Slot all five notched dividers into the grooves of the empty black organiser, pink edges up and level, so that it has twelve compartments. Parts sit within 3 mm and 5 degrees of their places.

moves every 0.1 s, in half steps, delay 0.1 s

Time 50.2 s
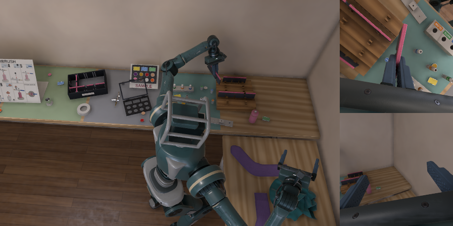C555 R636764387548507587586477455110e588827313 L571833562515594468409501458005e498813555

B481511502
B476515503
B470517503
B465520504
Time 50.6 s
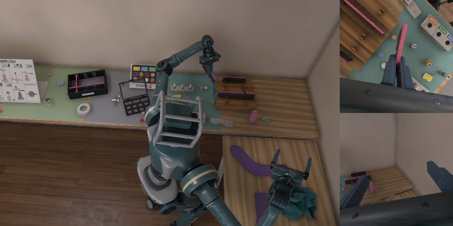C555 R626764389547507588586477455110e578827314 L560833564516593468409501458005e485813556

B460523505
B456526506
B452528506
B449529506
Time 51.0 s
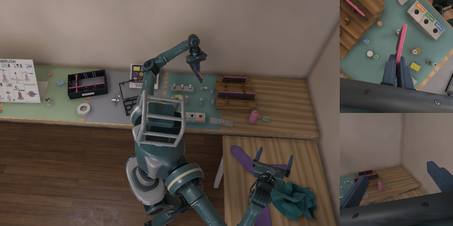C555 R606764392546507588587477457110e558827317 L537833565516593468410501456005e462813557

B445531507
B442533507
B440535507
B439536507
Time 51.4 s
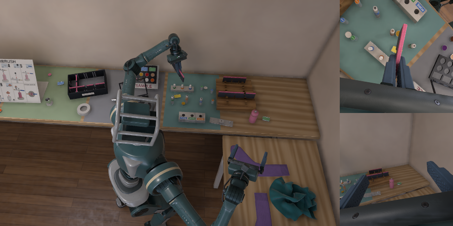C555 R579764395544507589588477458110e532827319 L507833567517593469411501454005e431813557

B437536508
B436537508
B435537508
B436537508
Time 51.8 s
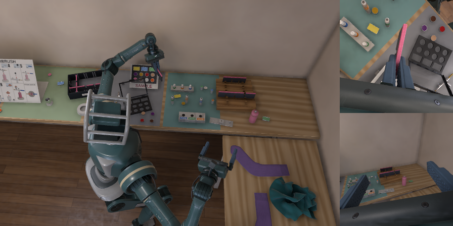C555 R548764398542507590589477460110e503827321 L472833569518593469412501452005e396813557

B437536508
B438536508
B439535508
B440534507
